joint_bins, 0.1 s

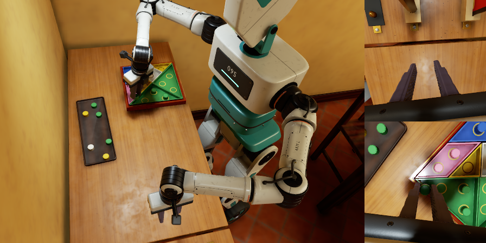R joints 94 66 -101 125 -100 90 -46, 377 -314 94, 6 -17 -98, -96 -28 -1, 24. L joints 96 40 -100 81 -85 85 -64, 540 250 118, 0 0 -100, 97 -24 0, 40. Torso joints 374. Base. Camera 763 540 1096, -38 -49 -79, -84 53 8

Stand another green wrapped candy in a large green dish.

124 136 126 137 122 126 135 1 128 128 128 128 128 128 128 79 128 128 128 128
